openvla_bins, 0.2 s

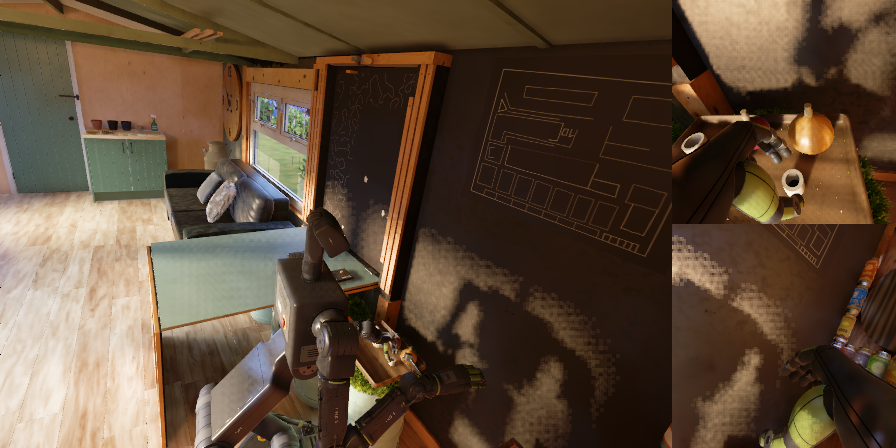R 424 514 1105, 63 54 56, 74 -64 -22, 70, tips 15 4 124, 21 89 125, 4 90 125, -12 90 122, -28 92 108. L 263 617 1590, 28 95 16, -55 29 -78, 46, tips 15 -17 124, 24 -77 125, 6 -77 125, -10 -40 66, -21 -39 60. Base. Camera 1761, 11 -92 -37

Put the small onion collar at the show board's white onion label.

128 128 128 128 128 128 185 128 128 128 128 128 128 128 128 128 128 128 128 128 128 128 128 139 131 128 128 128 121 128 128 128 128 128 128 128 128 128 128 128 128 128 128 128 128 128 128
